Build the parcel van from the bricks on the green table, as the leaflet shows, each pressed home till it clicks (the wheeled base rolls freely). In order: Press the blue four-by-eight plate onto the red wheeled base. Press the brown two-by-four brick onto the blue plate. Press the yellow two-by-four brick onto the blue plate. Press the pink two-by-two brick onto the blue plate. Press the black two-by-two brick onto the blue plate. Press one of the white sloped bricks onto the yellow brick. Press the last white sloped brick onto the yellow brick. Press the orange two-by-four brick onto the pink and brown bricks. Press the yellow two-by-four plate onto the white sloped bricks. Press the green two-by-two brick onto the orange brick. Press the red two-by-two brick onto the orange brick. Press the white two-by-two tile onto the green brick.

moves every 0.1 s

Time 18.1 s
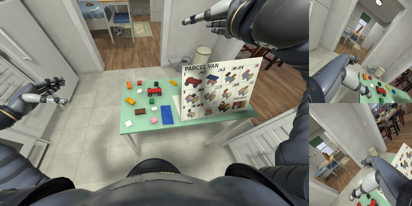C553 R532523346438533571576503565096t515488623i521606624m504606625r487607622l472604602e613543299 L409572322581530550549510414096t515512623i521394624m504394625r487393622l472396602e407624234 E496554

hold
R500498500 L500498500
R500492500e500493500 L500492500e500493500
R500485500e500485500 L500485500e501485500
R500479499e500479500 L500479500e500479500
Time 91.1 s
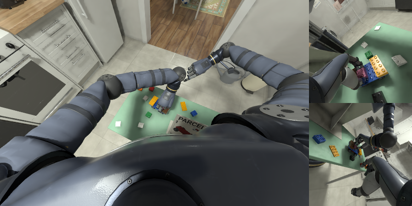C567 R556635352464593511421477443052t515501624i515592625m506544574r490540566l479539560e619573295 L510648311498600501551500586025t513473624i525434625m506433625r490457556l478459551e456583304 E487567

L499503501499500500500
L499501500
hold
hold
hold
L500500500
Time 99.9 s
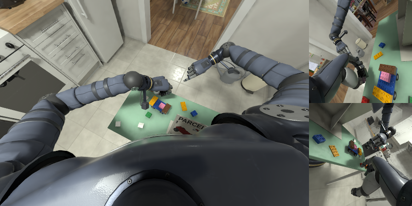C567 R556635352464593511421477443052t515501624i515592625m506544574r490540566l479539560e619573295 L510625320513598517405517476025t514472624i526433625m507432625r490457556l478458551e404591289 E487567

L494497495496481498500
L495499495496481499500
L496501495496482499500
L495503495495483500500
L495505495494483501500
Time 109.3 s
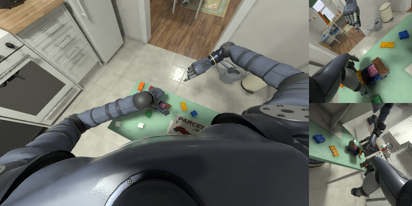C567 R556635352464593511421477443052t515501624i515592625m506544574r490540566l479539560e619573295 L504641314500600501445501416071t515512623i516394623m507457577r490459566l479461560e414611274 E487567

hold
R498499498 L499498500t500495501i500512502
R492498491 L497490501t500489501i500519497
R485497482500501500500 L493485505t500488501i500517495
R476496473501503500500 L482493512500501500500t500489498i500513485
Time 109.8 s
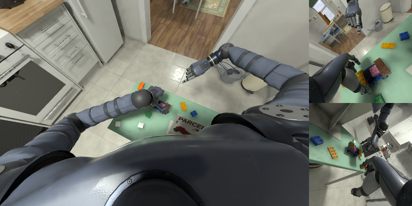C567 R552634348464593511421477443052t515501624i515592625m506544574r490540566l479539560e620572293 L503638315500600501445501416052t515502624i516413622m506457575r490459566l479461560e413609275 E487567

R470496467501503499500 L470506519t500489493i501511486
R466497462501503499500 L464515524500502500500t500487485i500504492e469486494
R464499460501503500500 L464520524t500489485i500503497
R464502460501503500500 L470524520500501500500t500492493i500502498l500500499
R466505461501503500500 L480525514500501500500t500489502i502513495m500500497r500500498l500499498
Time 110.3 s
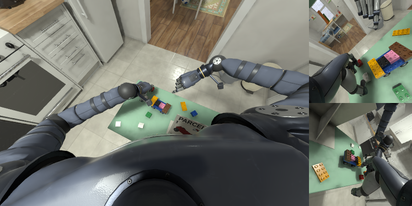C567 R534633328467593516417479448052t515501624i515592625m506544574r490540566l479539560e624569287 L486646327500600500443500418029t516484609i516423608m506457575r490459566l479461560e399604272 E487567

R470510466501503500500 L489521507t500499498i500501499m500500499r500501500l500499500
R476515473 L496516502t501493496i501506498m500500498r500500498l501500499
R485518483500501500500e495510503 L499509500500500500500t500504495i499494502m500500502r500500501l501500501
R494516493e496506503 Lt500503498
R499509498 Ll500500501
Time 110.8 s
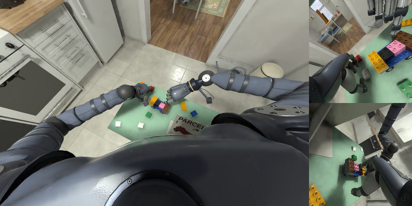C567 R523641317468593518416480450052t515501624i515592625m506544574r490540566l479539560e622573288 L483653329500600500442500418025t516481606i516426607m506457574r490460566l479461559e398604270 E487567

R500503499
L500500500i500499500
hold
R500501501 L500501501
R501506501 L500508501
R501510501 L500514500
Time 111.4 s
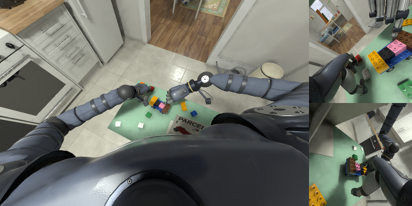C567 R523643317468593518416480450052t515501624i515592625m506544574r490540566l479539560e622574288 L483654329500600500442500418027t516482606i516424608m506457575r490460566l479461560e399605270 E487567

R500509500 L501514500
R500507500 L500512500
R500506500 L500510499
R500505500 L500508499
R500504500
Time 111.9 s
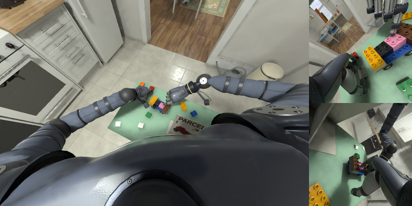C567 R523647317468593517416480450052t515501624i514593625m506544574r490540566l479539560e621576288 L483661329500600500442500418027t516482606i516424608m506457575r490460566l479461560e400607268 E487567

R500505500
hold
Ri502498501
Ri502497501
Lt501495500i501505500
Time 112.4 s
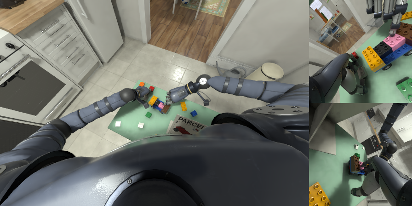C567 R523647317467593517416479450052t515501624i514594625m506544574r490540566l479539560e621577288 L483661329500600500442500418027t516482606i516424608m506457575r490460566l479461560e400607268 E487567

Ri502496501 Lt501488500i501512500
Li501512500
Li501505500
Ri503496501 Lt500500499i501504498m500500499r500500499
L500501501t501492496i503514493m500500497r500500497l500500498
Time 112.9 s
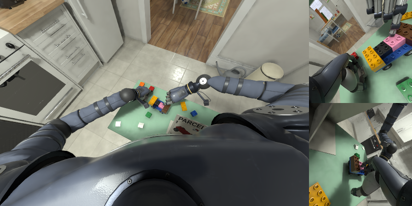C567 R523647317467593517416479450052t515501624i514593625m506544574r490540566l479539560e621577288 L483661329500600500442500418015t517475607i517432608m506457575r490460566l479461560e400607268 E487567

Lt502482491i504521487l501500497
Ri502496501 Lt502479490i504521487m500500497r500500497
Lt503475488i504525486m500500497r500500497l501499497
Ri502496501 Lm500500497r500500497
Lm500500497r500500497l500500498
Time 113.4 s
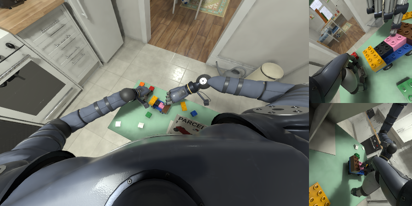C567 R523647317467593517416479450052t515501624i515593626m506544574r490540566l479539560e621577288 L483661329500600500442500418015t517475607i518434608m506457569r490460561l479460555e400607268 E487567

Lm500500497r500500497l500500498
hold
L500500500t502475487i505525484m500500497r500499497l500499498
Ri501496500 L500493500
L501484500m500500497l500499498
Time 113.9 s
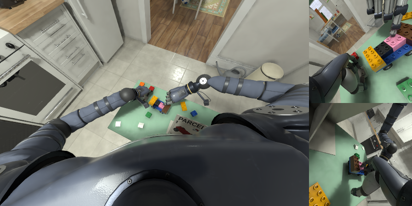C567 R523647317467593517416479450052t515501624i515593625m506544574r490540566l479539560e621577288 L484659329500600500442500418015t518475608i518434609m506456565r490459557l479459552e400606269 E487567

L502474499
Ri501495501 L506467498m500499498r499499499l500499499
L512462496e503492515
L519460493499499500500e509494519
L526464490499498500500m500499500r500498499e518499519
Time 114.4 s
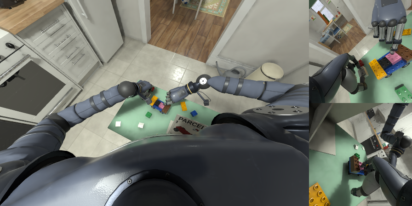C567 R523647317467593517416479450051t515501624i515592625m506544574r490540566l479539560e621576288 L489641327500600500443500418015t518475608i518434609m506456563r490458556l478458551e401603275 E487567

L529474489500497500500e524504516
R501503500501500499500 L524496491
L517516493
L508521497
Ri502496501 L502516499
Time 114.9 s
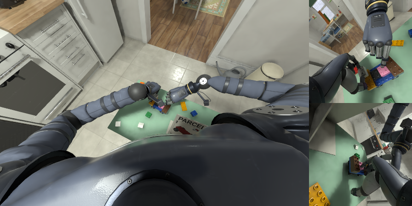C567 R523647317466593518416479450051t515501624i515592625m506544574r490540566l479539560e621576288 L499640323500600500445500416016t518475608i518434609m506455563r490457556l478458551e410607277 E487567

L500509500500500500500
hold
hold
hold
L499500501
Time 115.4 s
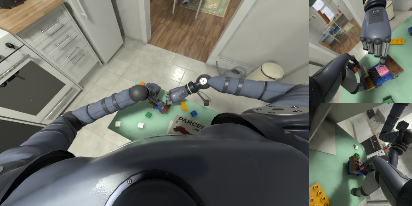C567 R523647317466593518416479450051t515501624i515592626m506544574r490540566l479539560e621576288 L499643322500600500445500416016t518475608i518434609m506455563r490457556l478458551e410607276 E487567

L499501502498500500500
L499502503496501501500
L499504503
L500505502
L500505500
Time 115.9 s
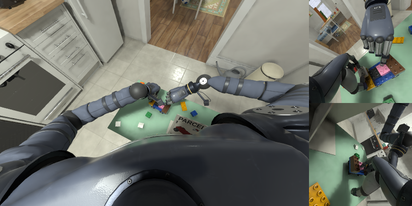C567 R523647317466593518416479450051t515501624i515592626m506544574r490540566l479539560e621576287 L499644323499600496445497417016t518475608i518434609m506455563r490457556l478458551e410607277 E487567

L500503500
L499502501
hold
L499501500
L499501499
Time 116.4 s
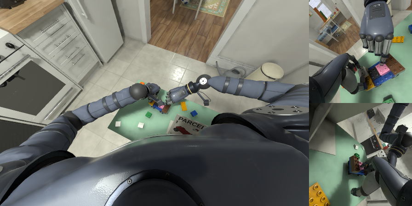C567 R523647317466593518416479450051t515501624i515592626m506544574r490540566l479539560e621576288 L499645323499600497444497417016t518475608i518434609m506455563r490457556l478458551e410607277 E487567

Ri502496500
L500501499
L501501499
L501501500
hold
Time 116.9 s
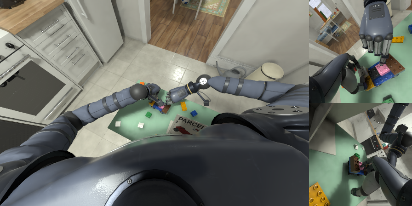C567 R523647317466593518416479450051t515501624i515592625m506544574r490540566l479539560e621576288 L499645323499600497445497417016t518475608i518434609m506455563r490457556l478458551e410607277 E487567

L500500502
hold
Ri501497501 L499501502
hold
L500502500
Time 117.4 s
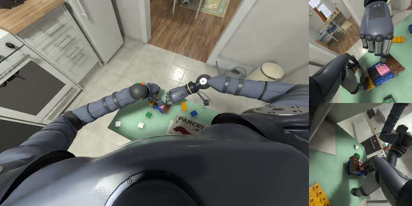C567 R523647317467593518416479450052t515501624i515592625m506544574r490540566l479539560e621576288 L499645324499600496444497417016t518475608i518434609m506455563r490457556l478458551e410607277 E487567

L500504500
L500507500
L500508501499500501500
L500509501
L500509501
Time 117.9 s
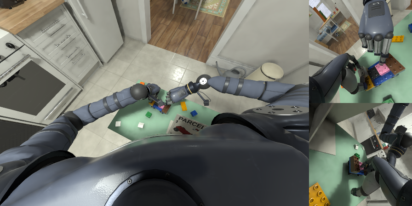C567 R523647317467593518416479450051t515501624i515592625m506544574r490540566l479539560e621576288 L499646324499600496444496417016t518475608i518434608m506455563r490457556l478458551e411608277 E487567

hold
L499509501
hold
L499507501
L499505501
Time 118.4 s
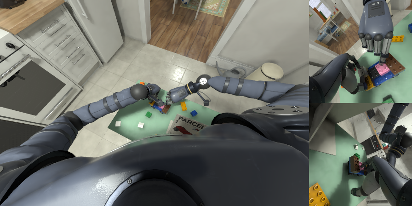C567 R523647317467593518416479450051t515501624i515592625m506544574r490540566l479539560e621576288 L499646324499600497444496417016t518475608i518434608m506455563r490457556l478458551e411608277 E487567

L499503501
Ri502498501 L499501500500499500500
hold
L500501500
hold
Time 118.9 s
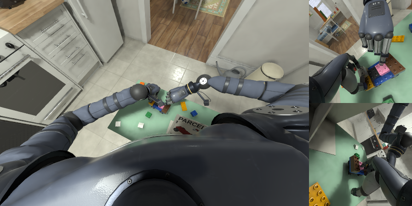C567 R523647317466593518416479450052t515501624i515593626m506544574r490540566l479539560e621576288 L499646323499600497445496417016t518475608i518434608m506455563r490457556l478458551e410608277 E487567

Ri502496501
Lt501481491i503520489
Lt500493497i501508497
Lt500501500i500499500
Lt499502500i499498500
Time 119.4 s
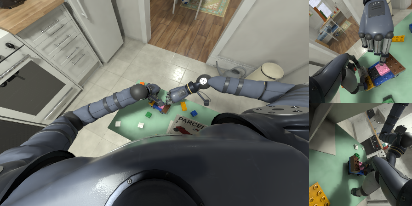C567 R523647317466593518416479450052t515501624i515592626m506544574r490540566l479539560e621576288 L499646323499600496445496417016t518475608i519434609m506455563r490457556l478458551e411608277 E487567

Lt499504500i499496500
Ri501496500 Lt499505501i499496500
Lt498508499i499491499m500501505r500502504l501502502
Lt499504499i499493499m500502507l500501503
Lt499501498i499496499m500502507r500502507l501502506
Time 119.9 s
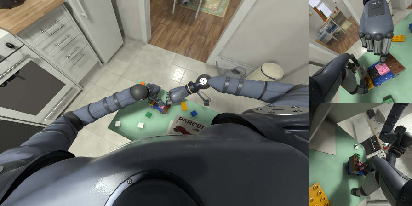C567 R523647317467593518416479450051t515501624i515592625m506544574r490540566l479539560e621576288 L499646323499600496445496417028t517483607i517424608m506456567r490458558l478460553e411608276 E487567

Lm500500506r500500504l500501504
L500498500m500500504r500500502
L500490500m500500503r500500502l500500502
L500481500500501499500m500500502
L499476498502506498500r500500502e491489507
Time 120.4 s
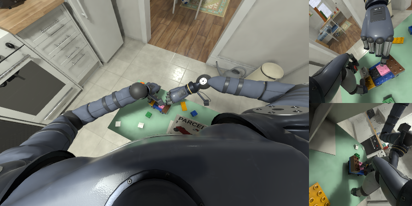C567 R523647317467593518416479450051t515501624i515592625m506544574r490540566l479539560e621576288 L499642323499600496444497417027t516482606i516424607m506457574r490459564l478461558e410607278 E487567

L496477495504511498500r500500502l501500501
L495483492504515498500
L495490490504517497500r500501501l500500501
L495494490505518497500r500501501
L494496490505518498500
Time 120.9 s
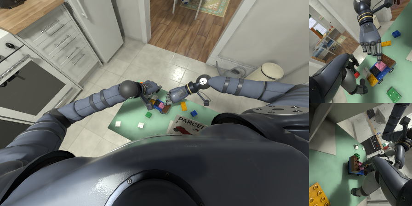C567 R523647317467593518416479450051t515501624i515592625m506544574r490540566l479539560e621576288 L497634319504600505424506435027t516482606i516424607m506457574r490460566l478461559e400601277 E487567

L494498491505518499500
L495498491504519499500
L495499490504519499500
Ri502496501 L495500490504518500500
L495500490504518501500
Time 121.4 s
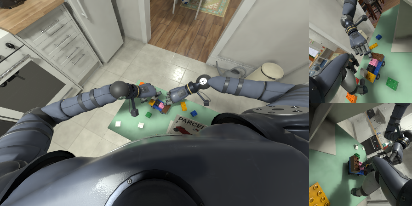C567 R523647317467593518416479450051t515501624i515592625m506544574r490540566l479539560e621576288 L494633314508599512407511466027t516482606i516424607m506457574r490460566l478461559e392594276 E487567

L494501490504519501500
L495501491503519501500
L495501491503518501500
L495502490503518501500
L494503490503519502500
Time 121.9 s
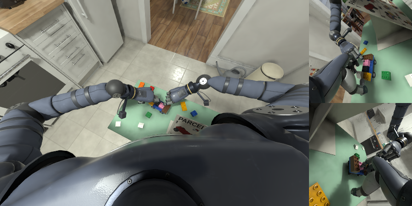C567 R523647317466593518416479450051t515501624i515592625m506544574r490540566l479539560e621576287 L491633309511598516401511501027t516482606i516424607m506457574r490460566l478461559e387586278 E487567

Ri501497501 L494503491503519503500
L495502491503519503500
L495502490502519503500
L495503490502519503500
L495504491502518503500
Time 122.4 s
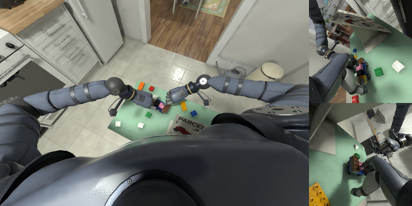C567 R523647317466593518416479450052t515501624i515593626m506544574r490540566l479539560e621576287 L488635303511598517407504536027t516482606i516424607m506457574r490460566l478461559e387582282 E487567

L495504491502518503500
Ri502496501 L495504490502519503500
L495504491502519504500e506493511
L495504491501519504500
Ri502496500 L495504491500518504500
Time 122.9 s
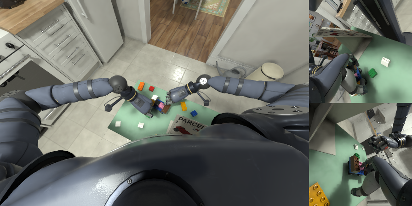C567 R523647317466593518416479450052t515501624i515592626m506544574r490540566l479539560e621576288 L486637299511598518423498563027t516482606i516424607m506457574r490460566l478461559e389579286 E487567

L496505490500518504500
L495506490500519504500
L495505491500519504500
L495505491500518505500
L496506491500518505500
